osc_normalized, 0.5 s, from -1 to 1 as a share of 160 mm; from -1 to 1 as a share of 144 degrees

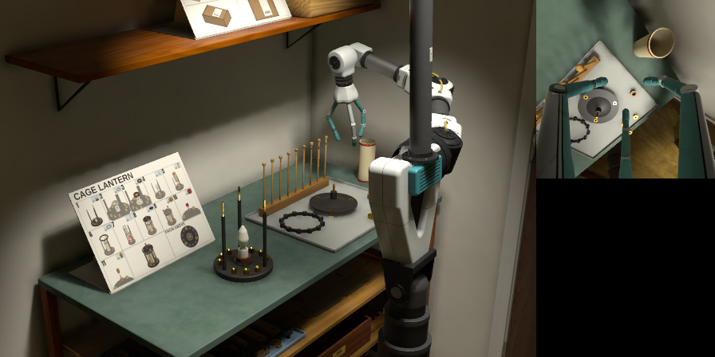R 555 -587 203, -9 -13 -99, -96 -26 12, 77, tips 0 -45 200, 39 23 199, -39 23 200. Base. Camera -777 1592 1108, 57 -73 -38, -79 -61 0

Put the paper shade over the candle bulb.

[0.037, -0.576, -0.047, -0.007, 0.005, -0.001, 0.11, 0.000, 0.000, 0.000, 0.000, 0.000, 0.000, 0.000, 0.000, 0.000, 0.000, 0.000, 0.000]
